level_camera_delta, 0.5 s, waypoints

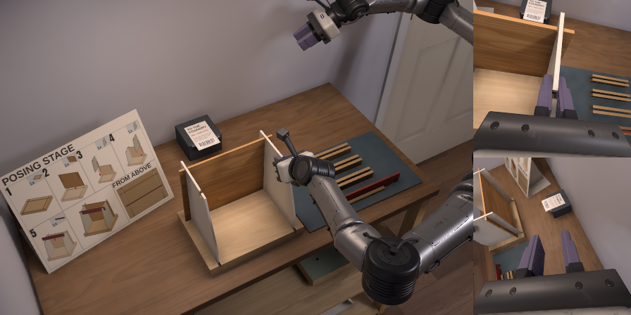R 183 912 1319, -80 57 -19, -23 0 97, 28. L 113 1062 973, -39 57 72, 88 0 47, 6. Base. Camera 1293, 0 73 68, 100 1 0

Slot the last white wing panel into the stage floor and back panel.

R500500500 L500502500500500500522 B500500500
